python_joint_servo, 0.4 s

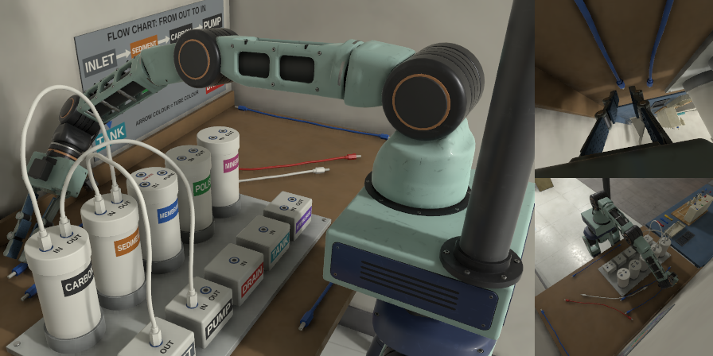R joints 3 87 9 37 41 70 64, 683 203 33, -7 73 -68, -100 -9 1, 26. Torso joints 435. Base. Camera -107 682 626, 43 -77 -48, -87 -49 1
arm.servo_j([0.052, 1.512, 0.159, 0.642, 0.707, 1.215, 1.116])
arm.gripper.move(0.026)
torso.move(0.435)
base.move(0.000, 0.000, 0.000)

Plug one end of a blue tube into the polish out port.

arm.servo_j([0.046, 1.560, 0.153, 0.568, 0.697, 1.238, 1.125])
arm.gripper.move(0.022)
